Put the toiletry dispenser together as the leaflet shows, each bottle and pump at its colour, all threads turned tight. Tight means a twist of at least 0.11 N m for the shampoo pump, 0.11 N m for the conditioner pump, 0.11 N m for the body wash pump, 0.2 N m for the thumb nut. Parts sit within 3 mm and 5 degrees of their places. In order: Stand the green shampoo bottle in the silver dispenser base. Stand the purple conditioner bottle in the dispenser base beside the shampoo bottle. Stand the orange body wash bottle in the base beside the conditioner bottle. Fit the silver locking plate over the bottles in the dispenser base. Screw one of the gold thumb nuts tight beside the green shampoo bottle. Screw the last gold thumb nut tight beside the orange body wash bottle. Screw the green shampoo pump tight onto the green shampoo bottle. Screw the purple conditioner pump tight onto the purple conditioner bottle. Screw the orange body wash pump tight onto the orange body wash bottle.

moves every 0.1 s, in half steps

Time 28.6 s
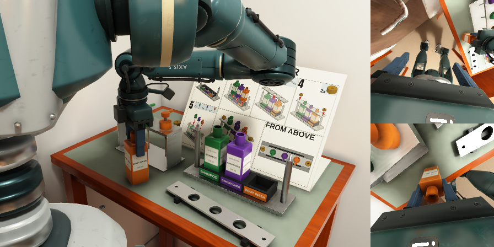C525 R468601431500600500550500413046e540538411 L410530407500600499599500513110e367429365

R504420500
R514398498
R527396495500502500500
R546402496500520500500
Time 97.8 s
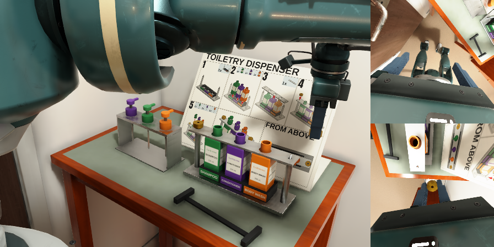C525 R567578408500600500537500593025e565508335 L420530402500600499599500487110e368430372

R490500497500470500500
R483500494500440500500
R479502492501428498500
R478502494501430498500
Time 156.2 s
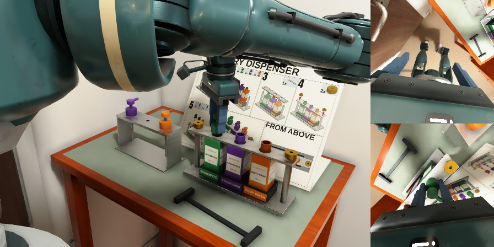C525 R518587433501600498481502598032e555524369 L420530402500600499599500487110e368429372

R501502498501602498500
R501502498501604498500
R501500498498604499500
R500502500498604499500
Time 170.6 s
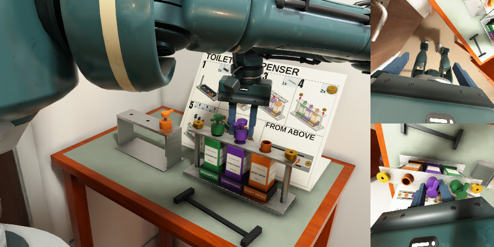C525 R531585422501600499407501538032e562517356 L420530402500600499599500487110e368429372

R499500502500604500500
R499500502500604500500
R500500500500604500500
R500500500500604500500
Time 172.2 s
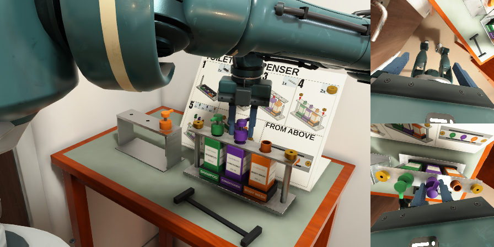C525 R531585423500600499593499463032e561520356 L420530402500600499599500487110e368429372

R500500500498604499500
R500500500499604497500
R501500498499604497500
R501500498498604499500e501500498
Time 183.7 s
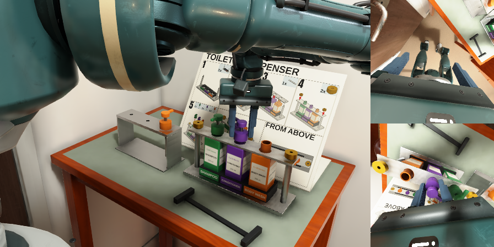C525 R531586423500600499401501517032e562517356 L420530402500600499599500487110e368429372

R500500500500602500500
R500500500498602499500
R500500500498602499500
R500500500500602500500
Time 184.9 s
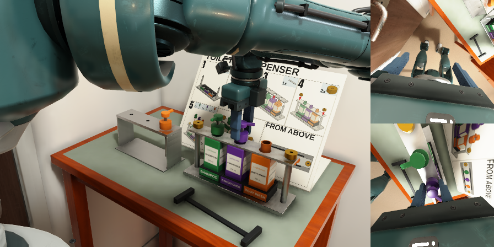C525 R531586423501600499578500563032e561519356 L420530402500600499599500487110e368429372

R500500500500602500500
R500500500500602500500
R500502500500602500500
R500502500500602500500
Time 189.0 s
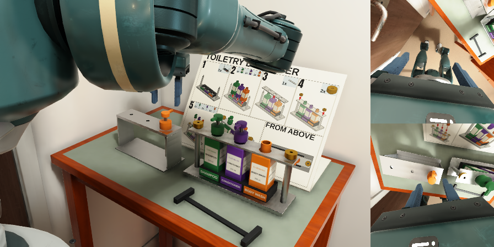C525 R486580452500600500596500473050e534527394 L420530402500600499599500487110e368429372

R496576498500502500500
R497562501500502500500
R497536501
R500512500
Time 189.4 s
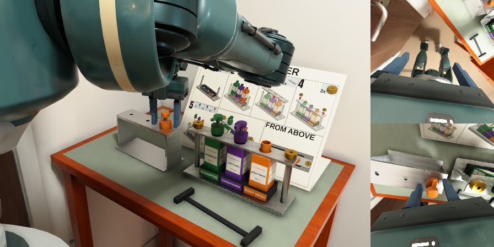C525 R485593452500600500596500472050e531533393 L420530402500600499599500487110e368429372

hold
hold
R500498500500500500477
hold
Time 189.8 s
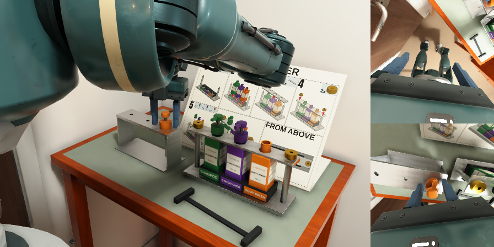C525 R485593452500600500596500472043e532533393 L420530402500600499599500487110e368429372

hold
R500500500
hold
hold
R500500500500500500494
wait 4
R500458500
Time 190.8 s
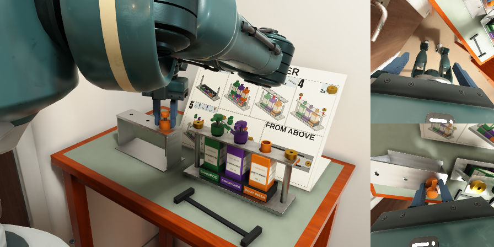C525 R485593452500600500596500472032e532533393 L420530402500600499599500487110e368429372

R500416500
R500394500
R499394497500496500500
R501408498500474500500
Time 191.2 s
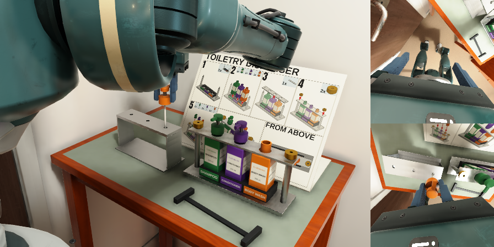C525 R485573452500600501596500473032e534524395 L420530402500600499599500487110e368429372

R504424497498450499500
R510434494498436499500
R516440490500430500500
R523446485500428500500
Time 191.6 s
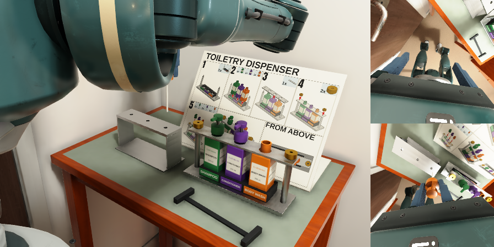C525 R487558451500600500599500517032e536517396 L420530402500600499599500487110e368429372

R530452479501426498500e528464483
R542464474501426498500e538462472
R546476469500428500500e543474463
R550488466500428500500e543488457
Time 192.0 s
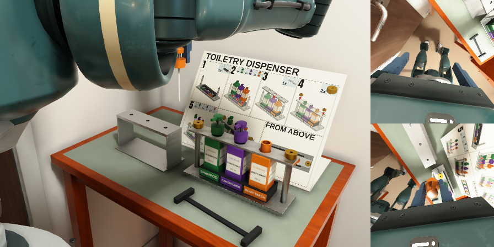C525 R495549445500600500575500566032e544510390 L420530402500600499599500487110e368429373

R552494466500428500500
R552496466500428500500
R552498466501426498500
R553500468501426498500
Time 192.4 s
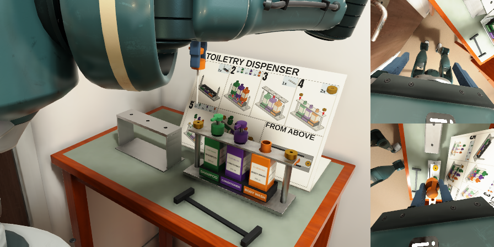C525 R507548437500600501529500596032e552509379 L420530402500600499599500487110e368429373

R554500466498426499500
R552500466498428499500
R552498466501428498500
R552498466501428498500
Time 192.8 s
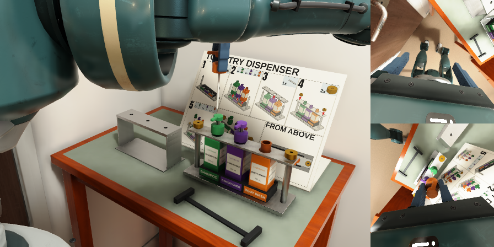C525 R518548430500600500475500597032e558508368 L420530402500600499599500487110e368429373

R552498466500426500500
R552500467500426500500
R552500467501428498500
R552502466499428497500
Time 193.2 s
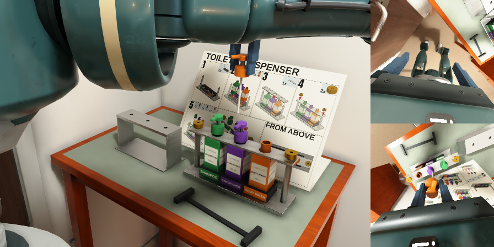C525 R530548422500600500428500570032e563507356 L420530402500600499599500487110e368429373

R552506466499428497500
R552516467500434500500
R549526468500444500500
R538540476501468498500
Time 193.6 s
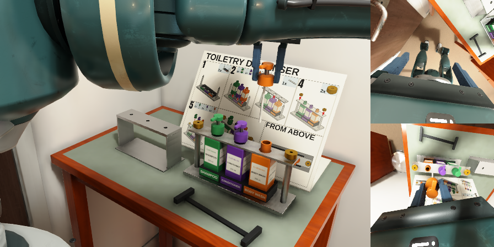C525 R541551415500600500404500528032e565506344 L420530402500600499599500487110e368429373

R522546486
R509530495500498500500
R503510499
hold
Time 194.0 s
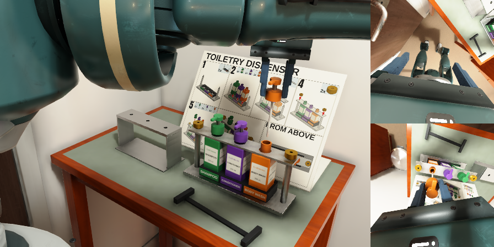C525 R544558413500600500403500523032e565506341 L420530402500600499599500487110e368429372

hold
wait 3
R498532499498502499500
R498566499496504498500
R499582502
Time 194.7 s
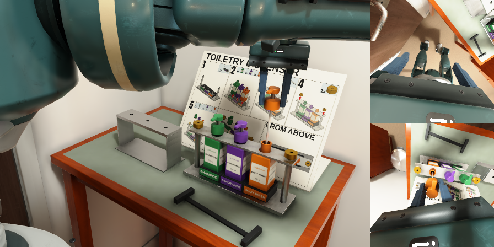C525 R543564412501600499403501525032e565508342 L420530402500600499599500487110e368429372

R500582500
R500572500
R500556500
R500532500
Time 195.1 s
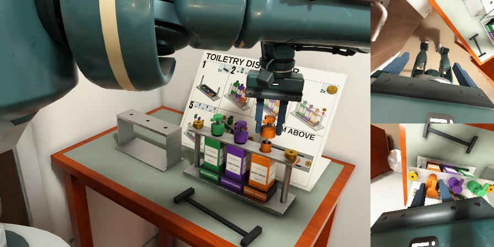C525 R543580412501600498403501525032e565511343 L420530402500600499599500487110e368429372

hold
hold
hold
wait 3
R500500500500498500500
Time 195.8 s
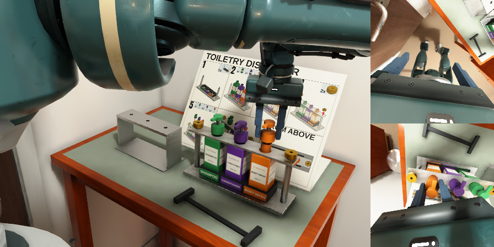C525 R543581412501600498403501525032e565511343 L420530402500600499599500487110e368429372

R500502500502496501500
R500506500502496501500
R500510500
R500512500
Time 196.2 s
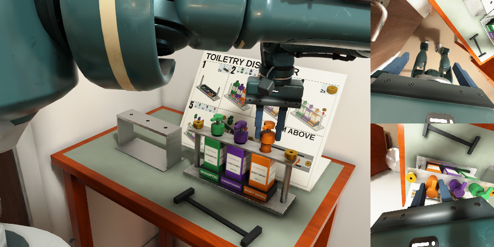C525 R544583412501600499403501523032e565511343 L420530402500600499599500487110e368429372

R500512500
R500512500
R500510500
R500510500
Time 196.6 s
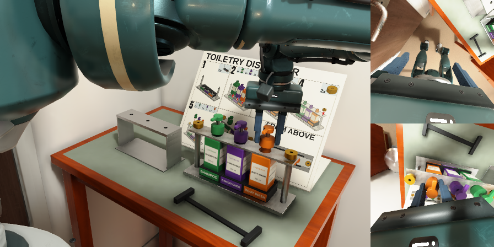C525 R543585412500600499403501523032e565512343 L420530402500600499599500487110e368429372

R500510500
R500500500
hold
hold
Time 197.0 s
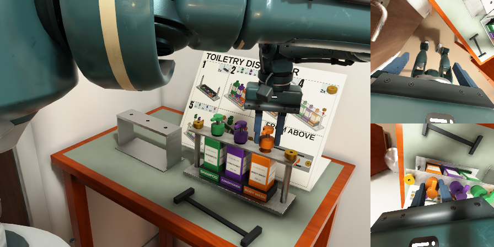C525 R543585413501600499403501523032e565512343 L420530402500600499599500487110e368429372

hold
hold
hold
R500500500499542502500
R500500500499586502500
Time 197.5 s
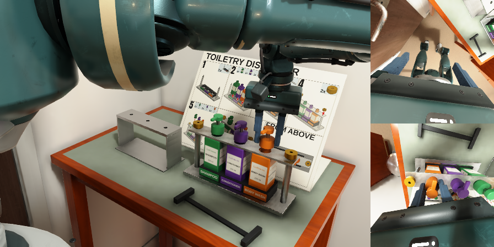C525 R544585413500600499410501543032e565512343 L420530402500600499599500487110e368429372

R498500499499602502500
R498500499500602500500
R498500499500602500500
R500500500499604502500
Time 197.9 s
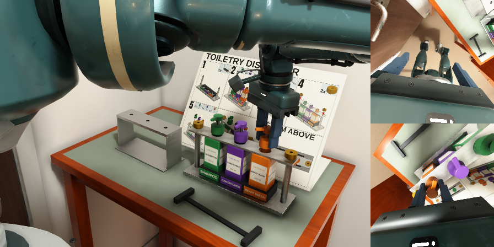C525 R543585413500600499465501594032e565512343 L420530402500600499599500487110e368429372

R500500500499604502500
R500500500500604500500
R500500500500604500500
R500500500500604500500
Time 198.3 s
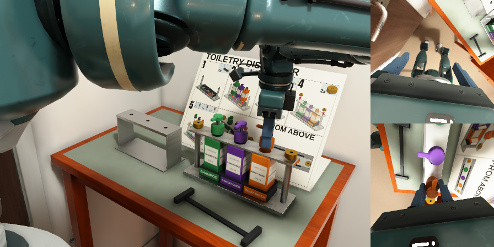C525 R543585413500600499541501591032e565513343 L420530402500600499599500487110e368429372

R500500500500604500500
R500500500498604499500
R500500500498604499500
R501500498500606500500e501494498
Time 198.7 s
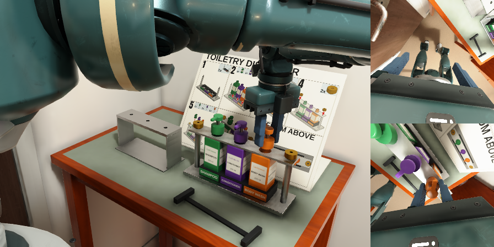C525 R543586413500600499594500535032e564514344 L420530402500600499599500487110e368429372

R501500498500604500500
R501500498498604499500
R501500498498604499500
R501500498498604499500
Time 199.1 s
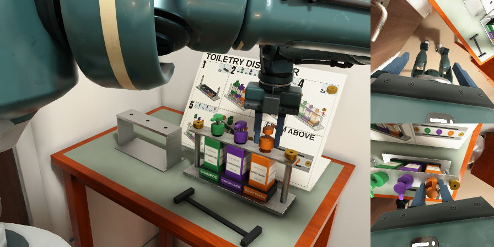C525 R543586413500600499591500459032e565513343 L420530402500600499599500487110e369429373

R501500498498604499500
R501500498498604499500
R501500498498604499500
R500500500498604499500
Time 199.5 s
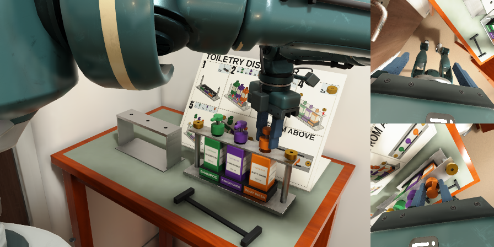C525 R543586413500600499536499407032e565514343 L420530402500600499599500487110e369429373

R500500500498604499500
R500500500498604499500e501496503
R501500498498604499500
R501500498500604500500
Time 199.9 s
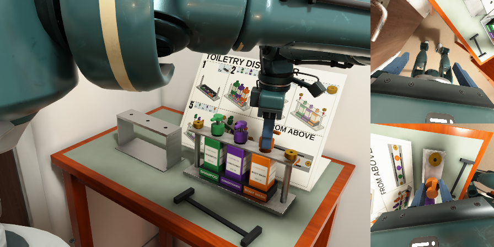C525 R543586413500600499460499408032e565513343 L420530402500600499599500487110e368429372

R501500498498604499500
R500500500497596501500
R500500500499560502500
R498500499500522500500
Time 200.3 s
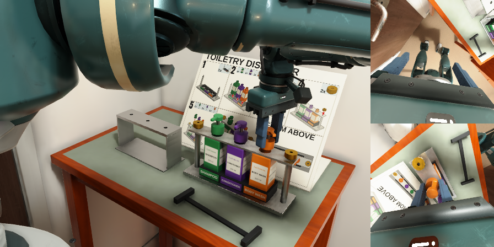C525 R544586413500600499418500443032e565514343 L420530402500600499599500487110e368429372

hold
hold
R500500500500500500533
hold
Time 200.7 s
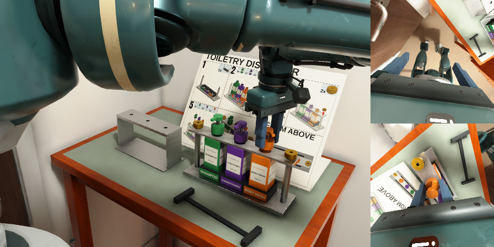C525 R543586413501600499417500444038e565514343 L420530402500600499599500487110e368429372

hold
hold
hold
hold
